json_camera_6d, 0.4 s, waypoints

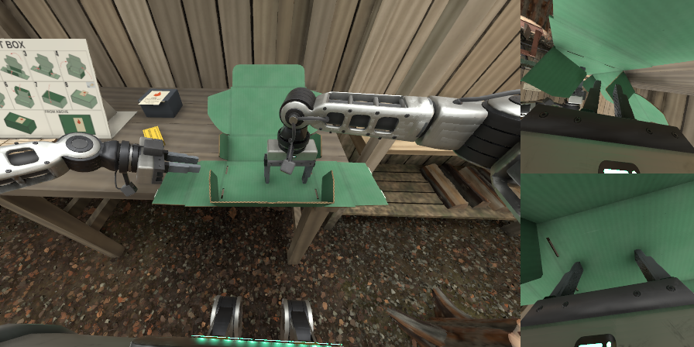R 72 14 487, 0 66 75, -100 0 0, 94. L -174 -25 457, 81 7 58, -38 -69 62, 24. Base. Head 3 48. Camera 1208, 0 -66 -75
{"right": {"position": [0.072, 0.014, 0.487], "rotation": [-0.005, 0.752, -0.659, -1.000, -0.004, 0.004], "gripper": 0.094}, "left": {"position": [-0.174, -0.025, 0.457], "rotation": [-0.447, 0.722, 0.528, -0.382, -0.688, 0.618], "gripper": 0.024}, "base": [0.000, 0.000, 0.000], "head": [0.044, 0.845]}

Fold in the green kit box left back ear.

{"right": {"position": [0.072, 0.021, 0.493], "rotation": [-0.005, 0.748, -0.663, -1.000, -0.004, 0.003], "gripper": 0.095}, "left": {"position": [-0.176, -0.070, 0.439], "rotation": [-0.248, 0.688, 0.681, -0.183, -0.724, 0.665], "gripper": 0.092}, "base": [0.000, 0.000, 0.000], "head": [0.044, 0.845]}
